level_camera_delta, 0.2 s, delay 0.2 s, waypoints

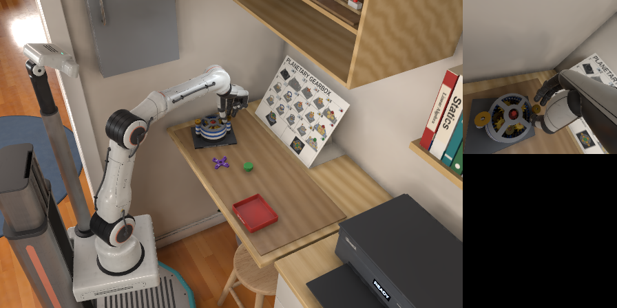R -4 1136 1514, 1 100 -1, 44 1 90, 34, tips 21 39 177, 34 94 178, 9 94 178, -14 57 94, -30 56 84. Base. Camera 1245, 1 67 75, 100 -1 0

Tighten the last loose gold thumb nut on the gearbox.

R500500500501471501500t500500500i500500500m500500500r500500499l500500500 B499500500
